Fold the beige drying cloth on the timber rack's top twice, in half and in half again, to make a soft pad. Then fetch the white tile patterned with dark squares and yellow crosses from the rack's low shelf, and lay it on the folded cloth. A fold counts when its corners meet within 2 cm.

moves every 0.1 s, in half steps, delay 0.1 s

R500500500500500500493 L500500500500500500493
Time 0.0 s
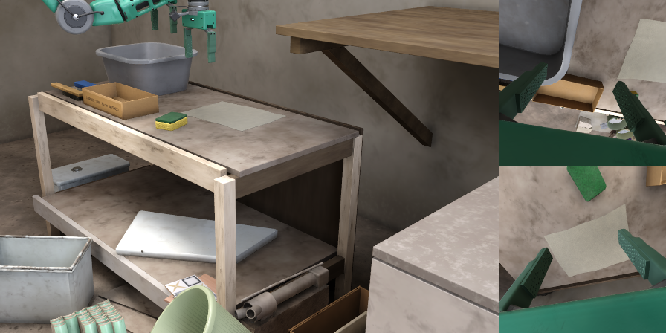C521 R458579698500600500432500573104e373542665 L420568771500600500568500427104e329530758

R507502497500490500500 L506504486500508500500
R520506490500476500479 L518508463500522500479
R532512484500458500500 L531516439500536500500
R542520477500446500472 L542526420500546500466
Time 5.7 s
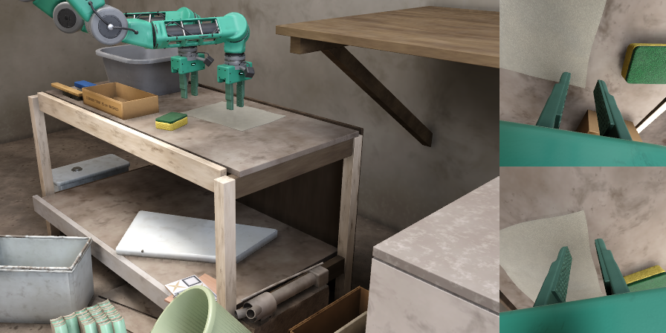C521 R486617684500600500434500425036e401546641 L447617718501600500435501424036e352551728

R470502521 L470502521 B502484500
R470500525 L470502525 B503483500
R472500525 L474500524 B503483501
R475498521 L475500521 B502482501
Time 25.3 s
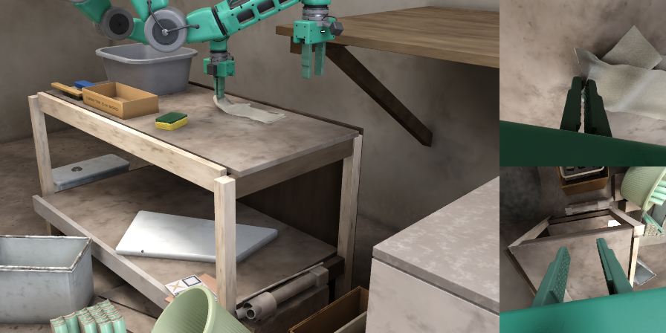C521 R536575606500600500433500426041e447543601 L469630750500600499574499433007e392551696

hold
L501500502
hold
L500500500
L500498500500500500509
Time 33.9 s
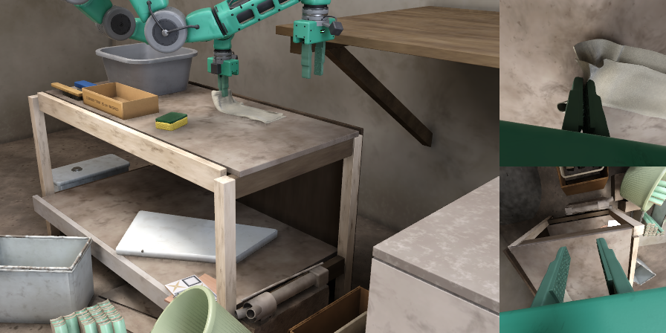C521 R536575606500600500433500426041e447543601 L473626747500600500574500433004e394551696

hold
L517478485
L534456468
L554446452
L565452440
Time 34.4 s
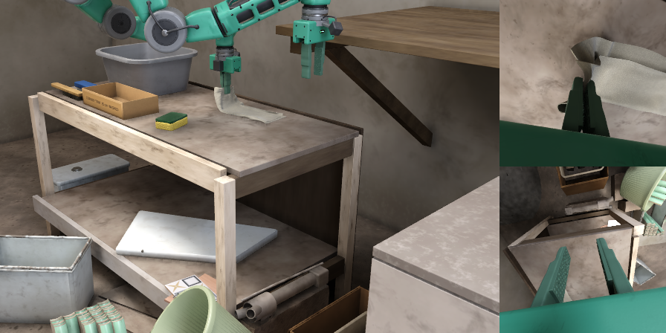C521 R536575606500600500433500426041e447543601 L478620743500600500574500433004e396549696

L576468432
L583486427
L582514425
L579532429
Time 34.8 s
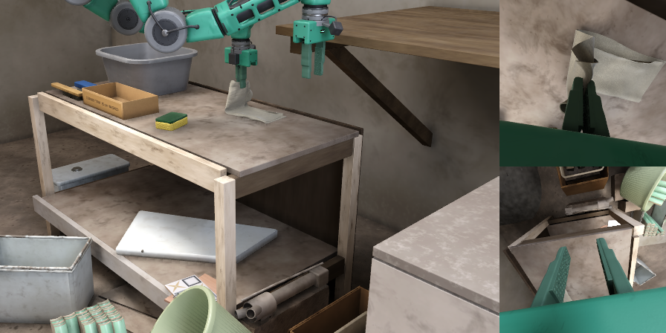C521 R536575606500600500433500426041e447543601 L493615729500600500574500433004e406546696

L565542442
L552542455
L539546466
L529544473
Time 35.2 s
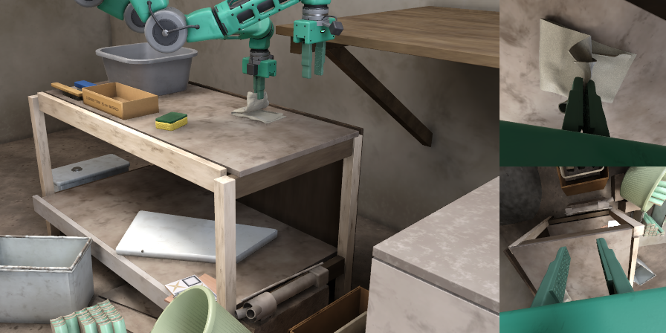C521 R536575606500600500433500426041e447543601 L506623717500600500574500433004e416545696

L516528483
L506510495
hold
hold
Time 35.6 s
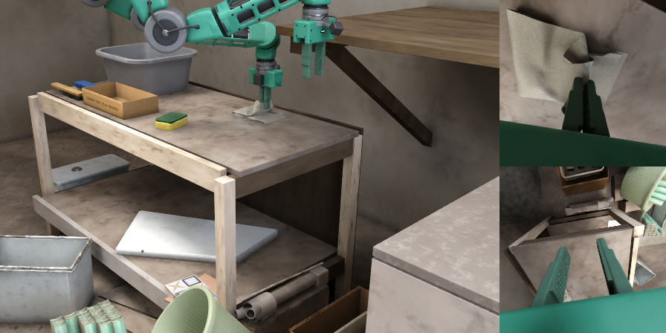C521 R536575606500600500433500426041e447543601 L509628714500600500574500433004e419545696

hold
L506504495
L511510490
L514514487
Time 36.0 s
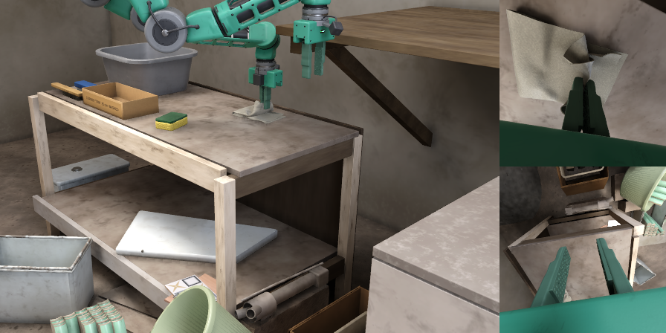C521 R536575606500600500433500426041e447543601 L510628714500600500574500433004e420545696

L513514489500500500514
L508510494
hold
L500500500
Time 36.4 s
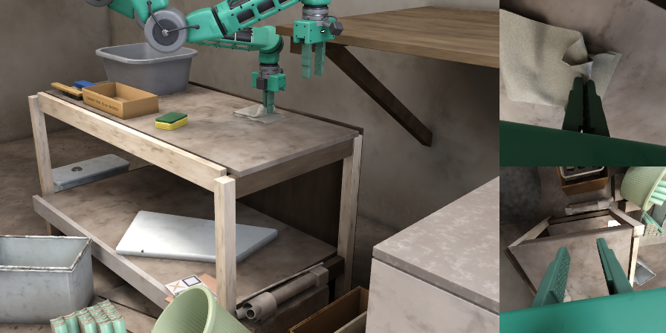C521 R536575606500600500433500426041e447543601 L512631712500600500574500433004e422544695

hold
hold
L500500500500500500515
L503496496
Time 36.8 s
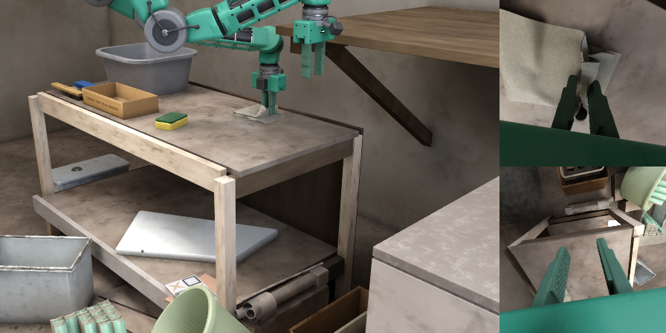C521 R536575606500600500433500426041e447543601 L512631712500600500574500433019e422544695

L508492494500500500524
L510484493
L509476491
L507454492
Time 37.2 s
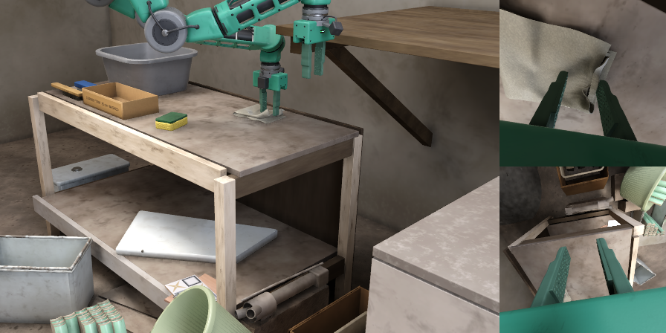C521 R536575606500600500433500426041e447543601 L513629711500600500574500433046e423544695

L501436493500500500519
L483420488
L464418480500500500525e455504489
L450434475
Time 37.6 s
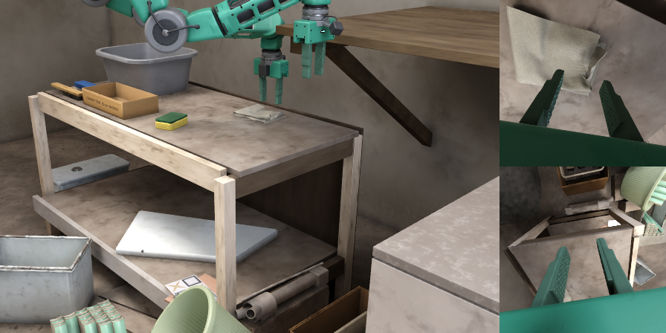C521 R536575606500600500433500426041e447543601 L513617709500600500574500433059e420542694

L449456473
L467480482
L488492493
hold
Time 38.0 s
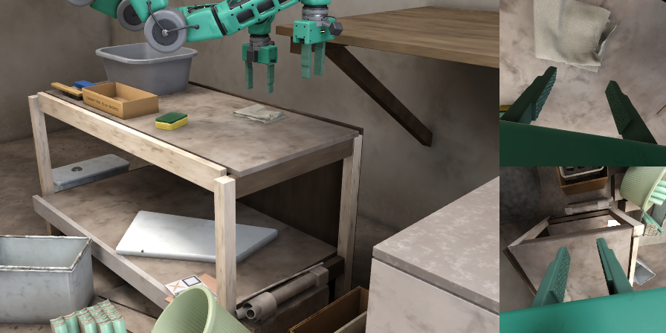C521 R536575606500600500433500426041e447543601 L504607704501600500574500433076e410543692

hold
hold
L498502501
hold
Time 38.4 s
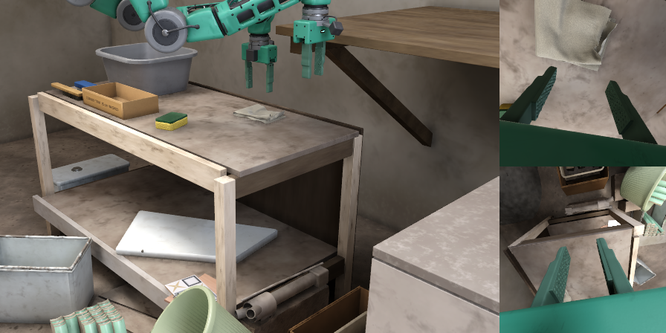C521 R536575606500600500433500426041e447543601 L504606704500600500574500433076e410543692

L498502501
hold
hold
hold
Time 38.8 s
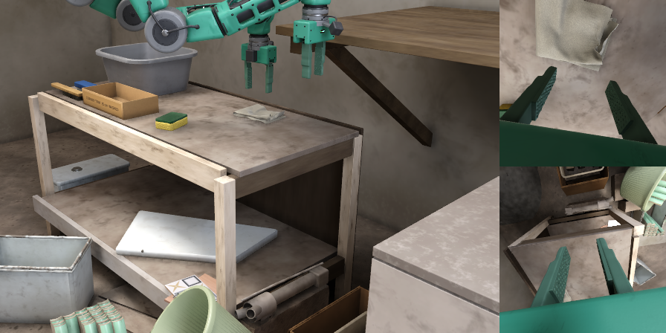C521 R536575606500600500433500426041e447543601 L504607704500600500574500433076e410543692

L528518509499500498471
L554538516496500497500
L565560520496500497500
L558574519497500495500
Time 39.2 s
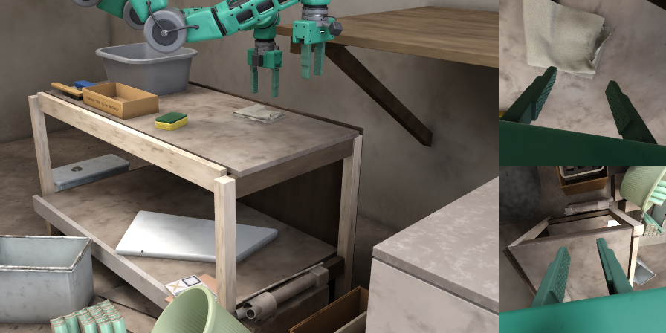C521 R536575606500600500433500426041e447543601 L512614707501600498574498433076e418542694

L533580513
L512576506
L503560501
L502544499500500500482
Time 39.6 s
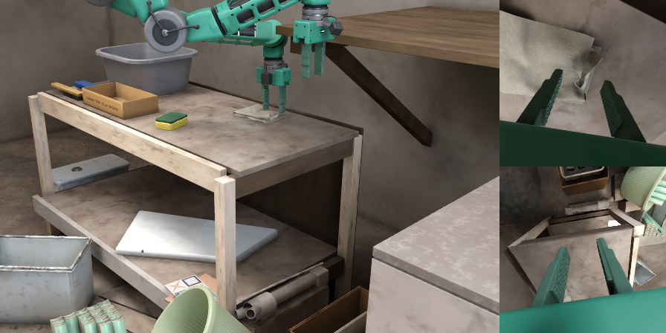C521 R536575606500600500433500426041e447543601 L516629708502600497574496433049e424543695

L502524499
L500514500499500498492
L496506502
L494504505499500498489
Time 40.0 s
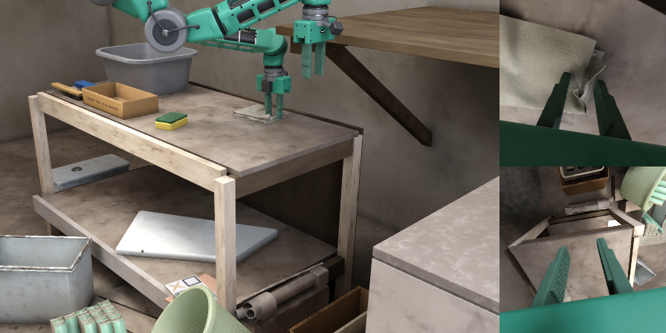C521 R536575606500600500433500426041e447543601 L517632708503600497574496433033e425543695

L495504507
L493504508499498498488
L494504505
L494504505497500499490
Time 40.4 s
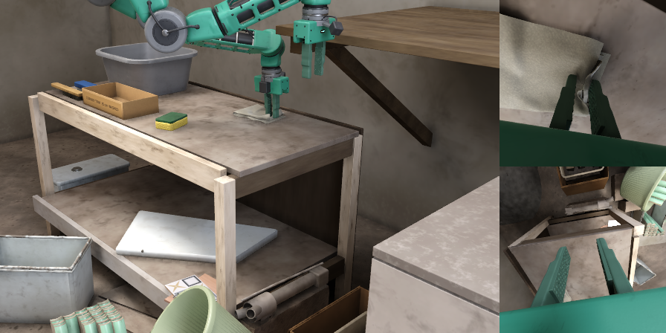C521 R536575606500600500433500426041e447543601 L515633710504600497574495433016e423545696

L494504505
L493504508499500498494
L492504506499500498495
L492506506
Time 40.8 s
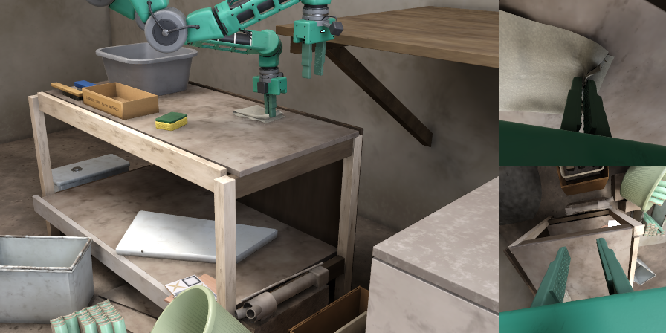C521 R536575606500600500433500426041e447543601 L514634711505600495574493433004e421545696

L492506506
L492506506
hold
hold
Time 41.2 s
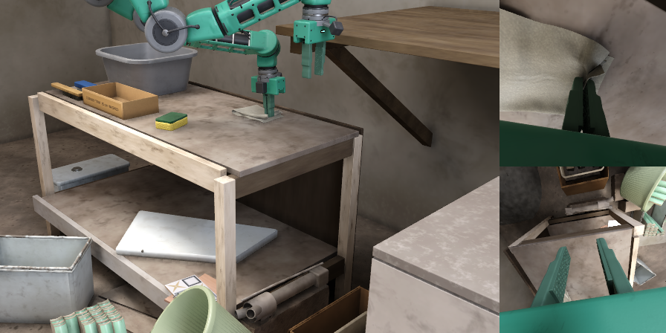C521 R536575606500600500433500426041e447543601 L513634712506600495574492433004e420546696

L494494501
L493480503501500502500
L491466509505500506500
L488460512510500511500
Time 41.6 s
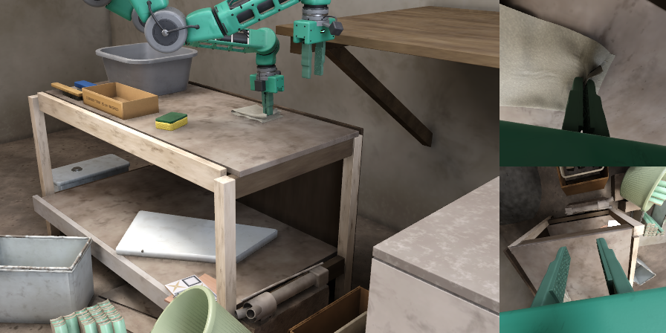C521 R536575606500600500433500426041e447543601 L512631713504600496574495433004e419545696

L490466511508500507500
L489474510
L492486506
hold
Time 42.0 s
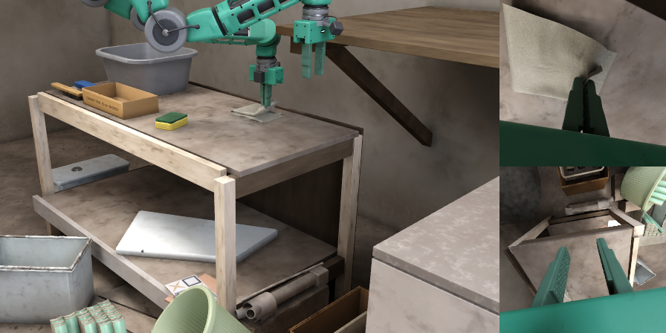C521 R536575606500600500433500426041e447543601 L509625715500600500574500433004e418545696

hold
hold
hold
hold
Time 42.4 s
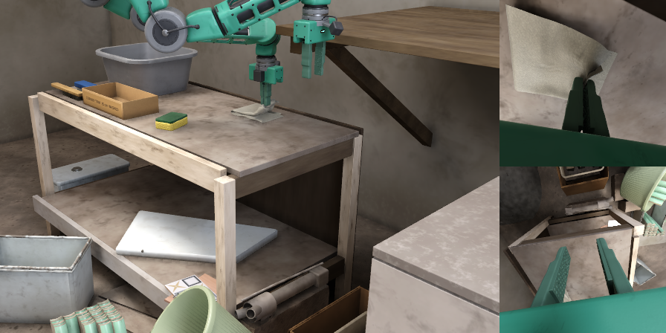C521 R536575606500600500433500426041e447543601 L510625715500600500574500433004e418544696

hold
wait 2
L485478511
L468458526
L453448540
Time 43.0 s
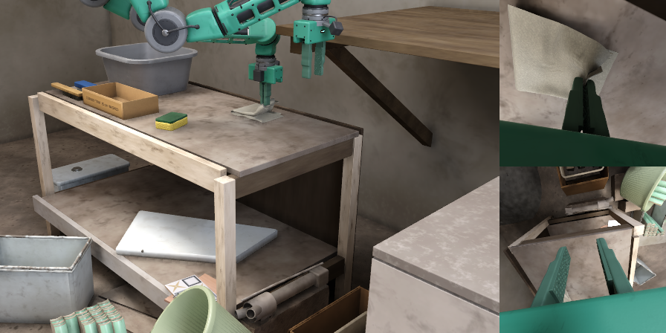C521 R536575606500600500433500426041e447543601 L508622716501600500574499433004e415545696

L443454547
L436456555
L428462563
L424478568e452510501
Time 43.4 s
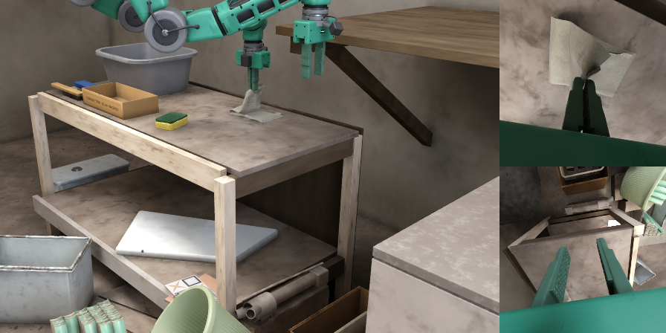C521 R536575606500600500433500426041e447543601 L496612726501600500574499433004e404545696

L422500568e455514499
L423526566e459516498
Re500498500 L429542561501500502500e465518497
L438552552
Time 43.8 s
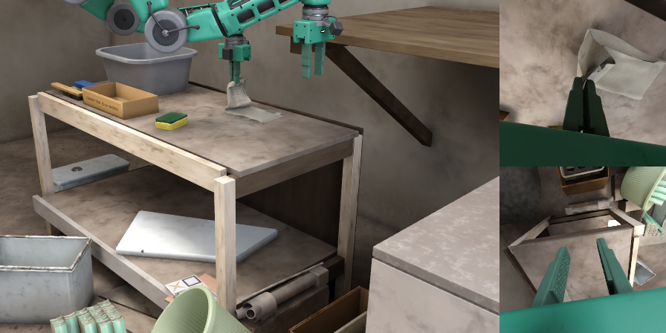C521 R536575606500600500433500426041e447543601 L482613739501600499574499433004e397548696

L446554546
L458552538
L466550530
L474550524
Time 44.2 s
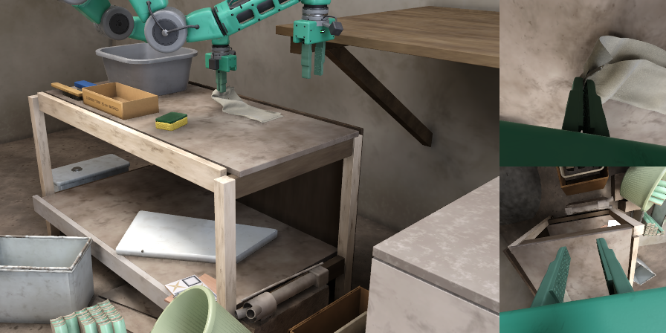C521 R536575606500600500433500426041e447543601 L470625749500600500574500433004e392551696

L478546519
L485530511
hold
hold
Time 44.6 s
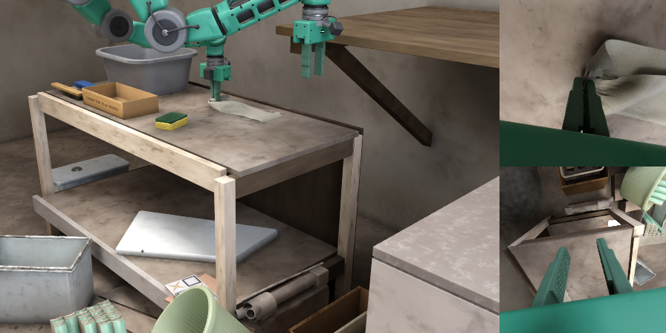C521 R536575606500600500433500426041e447543601 L466632752500600500574500433004e392553696

hold
hold
L500500500500500500514
hold
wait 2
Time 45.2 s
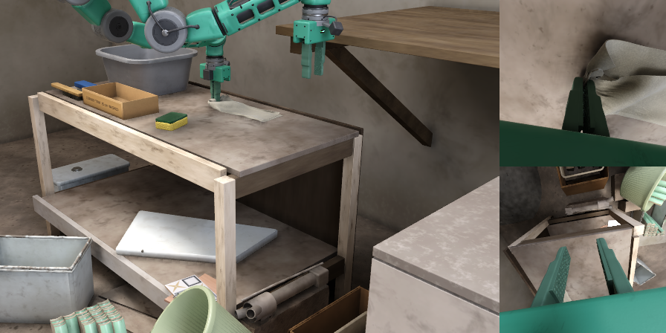C521 R536575606500600500433500426041e447543601 L466632753500600500574500433006e392553696

hold
hold
L501500502500500500515
L495498504
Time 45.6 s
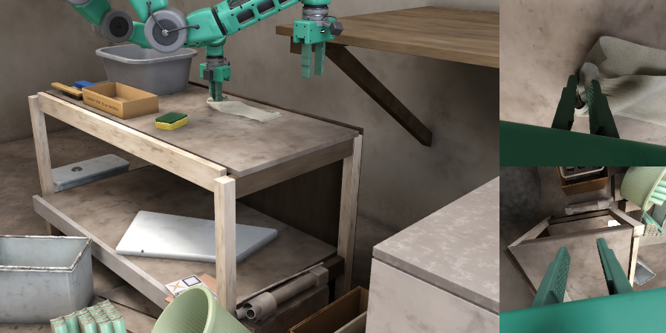C521 R536575606500600500433500426041e447543601 L466632753500600500574500433022e392553696

L491496509500500500524
L485492511
L486486513
L489470510
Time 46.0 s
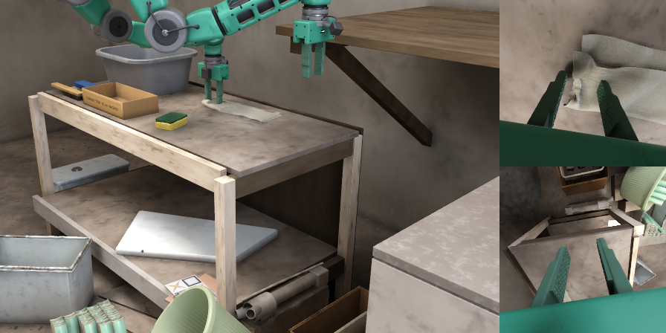C521 R536575606500600500433500426041e447543601 L463630755500600500574500433046e391553696

L494456505
L509454496
L518462487
L517478490
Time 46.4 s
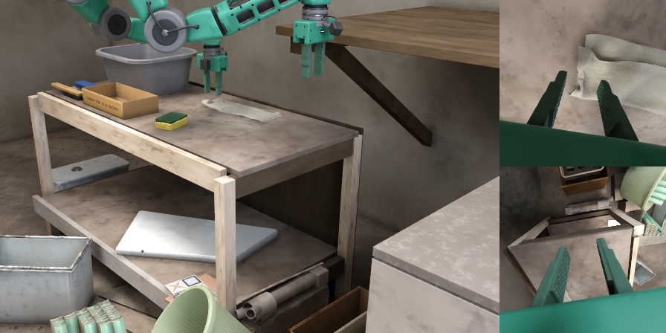C521 R536575606500600500433500426041e447543601 L465622754500600500574500433046e391551696

L506492495
hold
L500500500
hold
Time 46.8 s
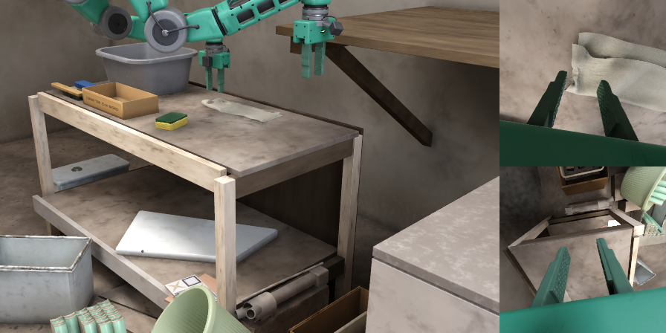C521 R536575606500600500433500426041e447543601 L465621754500600500574500433046e391551696

L510502511501500497460
L524506531506500495500
L538512546510500493500
L545520552509500491500
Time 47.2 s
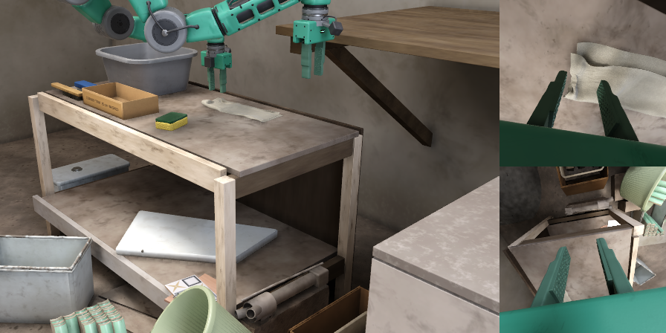C521 R536575606500600500433500426041e447543601 L470622759503600503574500433043e394551698

L539528544505500493500
L525536530
L515538517504500498500
L508534507
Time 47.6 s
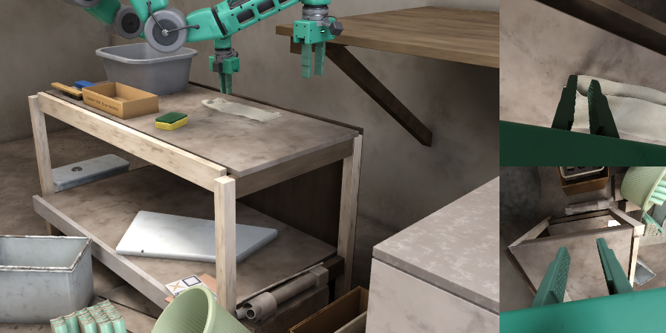C521 R536575606500600500433500426041e447543601 L476629766506600506574500433009e399551703

L503530501
L499526498500500500500
L496522497
L499514498
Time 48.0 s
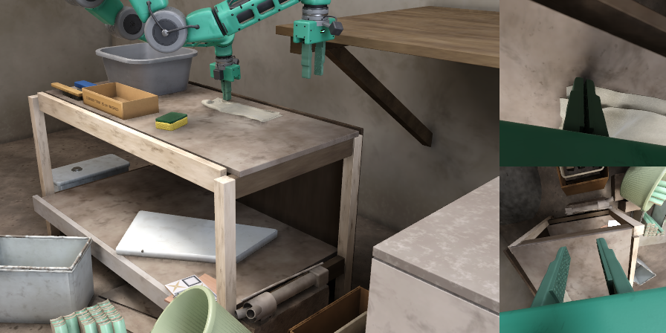C521 R536575606500600500433500426041e447543601 L476635766506600506574500433002e400552704

L499510498
L496508495
L491508491
L486508489
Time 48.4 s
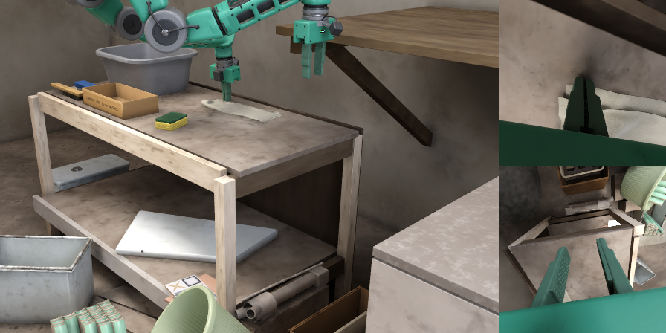C521 R536575606500600500433500426041e447543601 L476635766506600507574500433002e400552703

L482508486
L485508487
L489500492
L496488495
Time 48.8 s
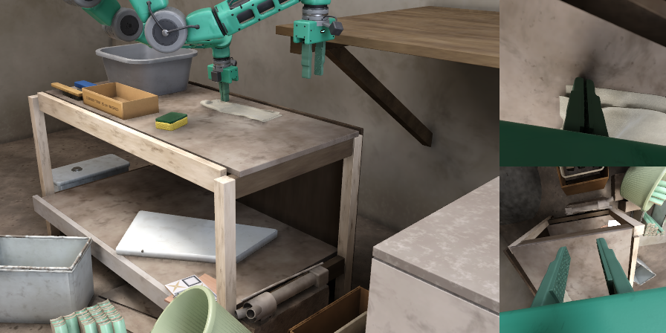C521 R536575606500600500433500426041e447543601 L474635764506600507574500433002e398553702

L500468496
L508448494
L509446478498500501500
L510454451494500505500
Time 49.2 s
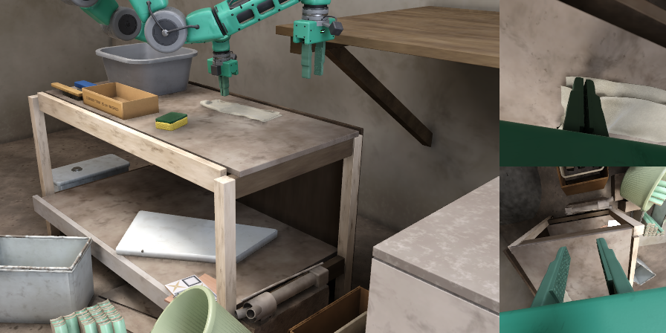C521 R536575606500600500433500426041e447543601 L475626762506600506574500433002e397551700

L506468435491500509500
L506480437491500509500
L503492454492500506500
L500498478
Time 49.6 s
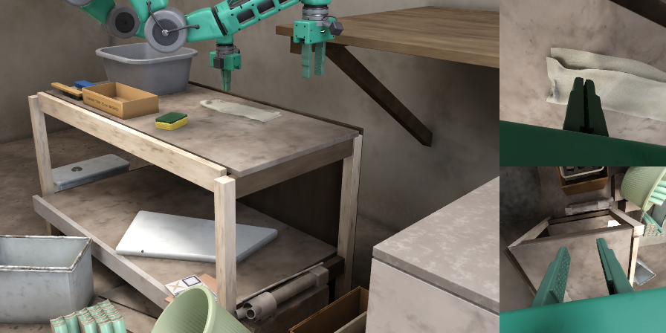C521 R536575606500600500433500426041e447543601 L476621751501600501574500433002e396550698

hold
hold
hold
L519498480500500500513
L539494457500500500531
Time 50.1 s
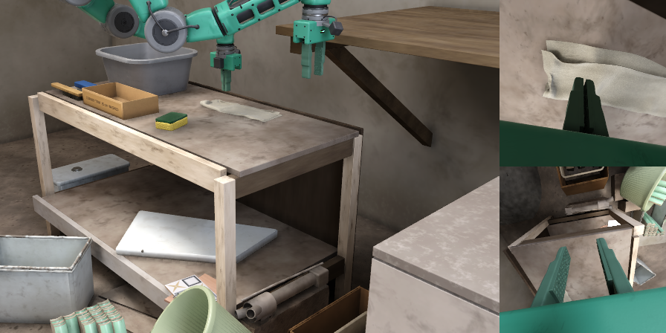C521 R536575606500600500433500426041e447543601 L476621749500600500574500433002e397549698

L558492437
L567494428500500500540
L571496426500500500540
L570498424500500500539
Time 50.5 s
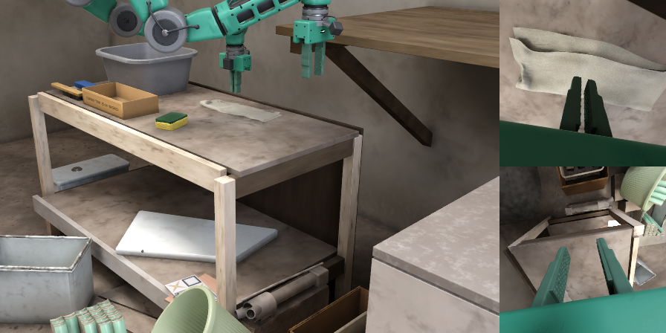C521 R536575606500600500433500426041e447543601 L488620736500600500574500433016e403548697

L568502425
L568504425
L568506425
L569510427
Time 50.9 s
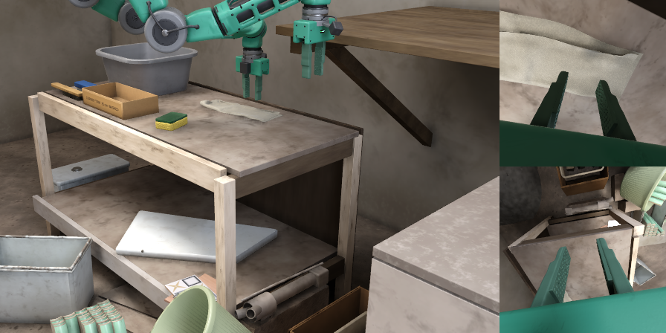C521 R536575606500600500433500426041e447543601 L502621720500600501574500433050e413545696

L557510439
L544508452
L523506474
hold
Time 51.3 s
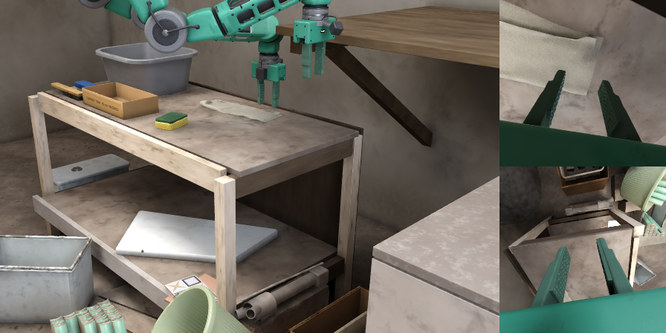C521 R536575606500600500433500426041e447543601 L513622708500600500574500433050e421543694

L500500500
hold
hold
hold
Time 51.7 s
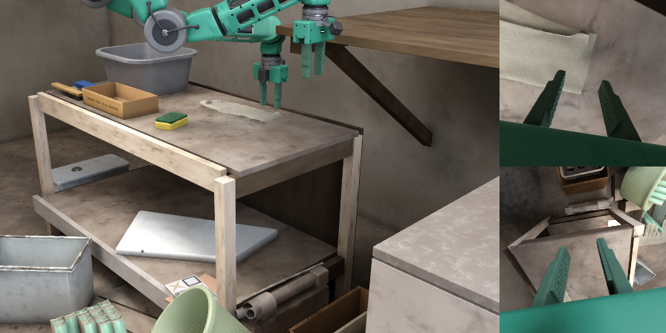C521 R536575606500600500433500426041e447543601 L514623708500600500574500433050e421543694

L503528507501498502500
L506552513502496504500
L504556509502496504500
L504540503503498501493
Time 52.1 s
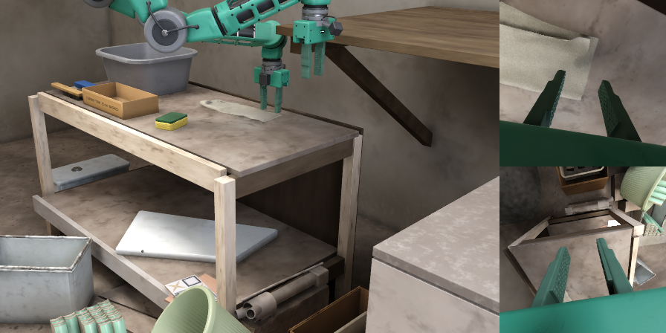C521 R536575606500600500433500426041e447543601 L514628709499600501575502434050e424543695

L498526501
L498514501500500500486
L495510503
L493512503500500500481
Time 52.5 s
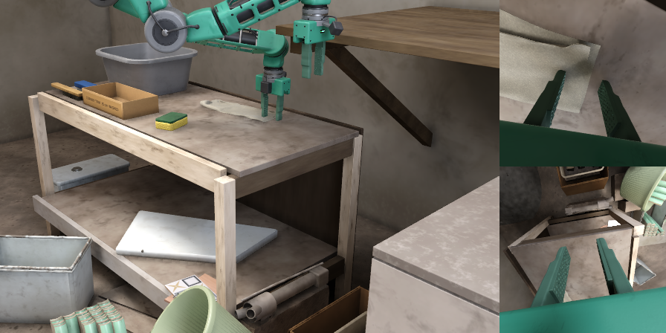C521 R536575606500600500433500426041e447543601 L515633710498600502576503435049e426543695

L490510503
L490508503500500500489
L490508503
L491508504501500502490
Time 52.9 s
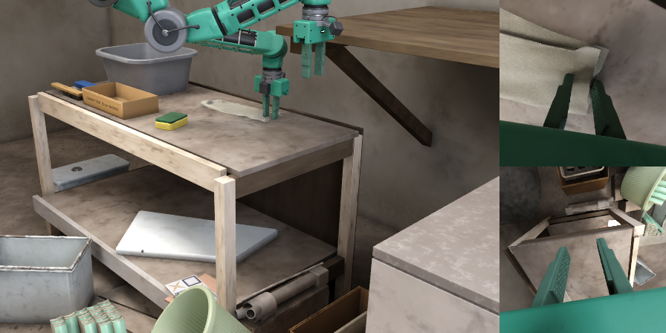C521 R536575606500600500433500426041e447543601 L514634711498600502576503435025e425543695

L491508504
L491508504501500502491
L490508503
L489510505502500504494
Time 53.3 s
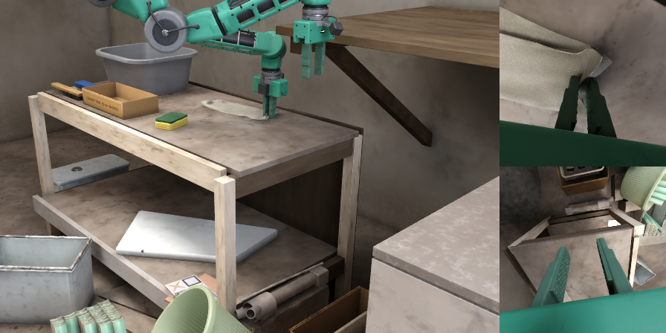C521 R536575606500600500433500426041e447543601 L512635712497600503576505435009e425544695

L487510506
L486510507
L486510507
L485510505
